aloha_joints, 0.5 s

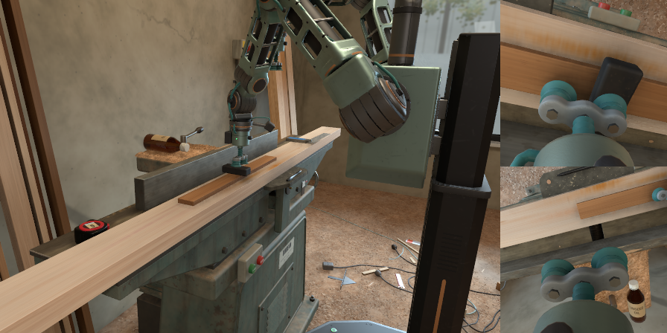R joints 160 18 47 102 66 -60 -19, 451 -172 349, 0 0 -100, 0 100 0, 40. L joints 141 -12 28 111 11 -29 24, 464 43 74, 0 1 -100, 0 100 1, 40. Torso joints 588. Camera -42 1030 371, 42 -87 -26, -90 -44 3
[2.454, -0.207, 0.491, 1.932, 0.193, -0.503, 0.418, 1.00, 2.785, 0.321, 0.826, 1.784, 1.146, -1.045, -0.326, 1.00, 0.588]

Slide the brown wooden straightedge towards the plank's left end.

[2.437, -0.234, 0.596, 1.852, 0.267, -0.562, 0.460, 1.00, 2.784, 0.320, 0.828, 1.785, 1.145, -1.044, -0.323, 1.00, 0.589]
